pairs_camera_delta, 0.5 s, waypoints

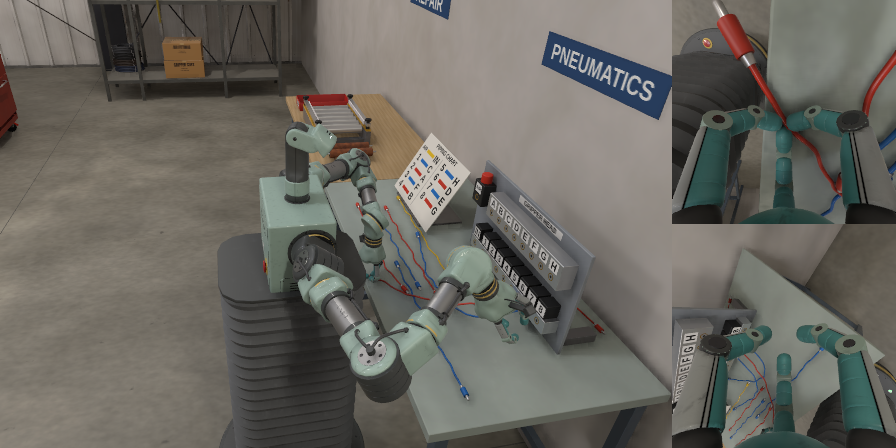R 401 231 1150, 57 62 54, -79 59 17, 32, tips 0 -24 147, 21 12 146, -21 12 147. L 122 194 1820, -4 85 52, 64 -38 66, 7, tips 0 12 133, 10 -5 133, -9 -5 133. Base. Camera 1112, 4 -85 -52

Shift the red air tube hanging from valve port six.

R: position x=+0 y=+0 z=+0 grip=-1 thumb thumb_x=+0 thumb_y=-1 thumb_z=+0 index index_x=+0 index_y=+0 index_z=+0 middle middle_x=+0 middle_y=+0 middle_z=+0 | L: position x=+0 y=+3 z=+3 rotation rx=+0.1 ry=-0.2 rz=+0.1 grip=-7 thumb thumb_x=+0 thumb_y=-8 thumb_z=-5 index index_x=-10 index_y=+6 index_z=-7 middle middle_x=+10 middle_y=+6 middle_z=-7
